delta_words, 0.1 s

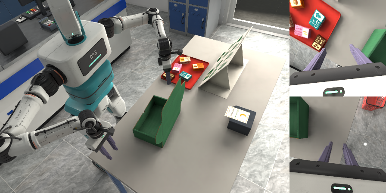R -263 896 437, 16 98 -8, -47 0 -88, 40. L 38 915 940, 6 100 7, 7 6 -100, 91. Base. Camera 1818, -9 75 65, 99 12 0

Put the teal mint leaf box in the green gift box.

R right 0 L right 41 down 13 away 33 tipaway 1 ccw 15 tipright 3 B500500500
